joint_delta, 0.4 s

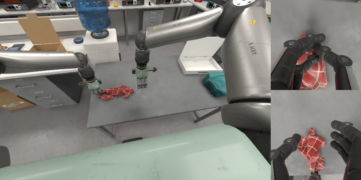R joints 112 23 -120 101 -66 15 -14, 531 -122 923, 0 -1 -100, -100 1 0, 59, tips 0 -39 145, 23 37 147, 0 37 147, -23 38 147. L joints 102 29 -127 90 -59 11 -30, 569 205 827, 0 0 -100, 100 -1 0, 0, tips 0 4 143, 23 8 141, 0 -12 147, -23 12 140. Torso joints 712. Base. Head -10 55. Camera 127 -12 1428, 56 -10 -82, -17 -98 0

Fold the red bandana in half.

R496491504497500499506501t500500500i500500500m500500500r500500500 L494509494497507495488500t500483489i500500500m500519493r500500500 B500500500
